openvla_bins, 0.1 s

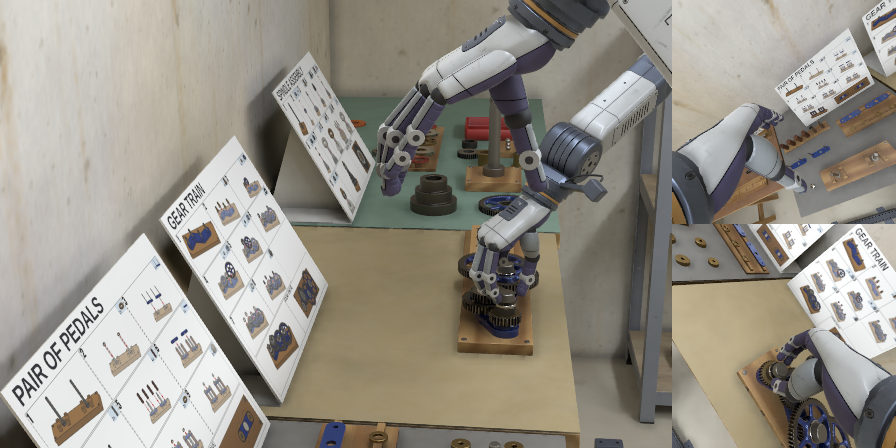R 254 98 1638, 3 94 34, -95 14 -29, 28, tips 15 25 124, 23 68 125, 7 68 125, -10 41 64, -22 39 58. L 107 -39 918, 2 94 33, 99 2 -13, 96, tips 15 12 123, 21 -106 124, 4 -106 125, -13 -107 122, -28 -104 102. Base. Camera 727, -2 -94 -33

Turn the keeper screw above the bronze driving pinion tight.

128 128 128 127 108 121 75 128 128 128 128 128 128 128 128 128 128 128 129 128 128 128 128 128 128 128 128 128 255 128 128 128 128 128 128 128 128 128 128 128 128 128 128 128 128 128 128
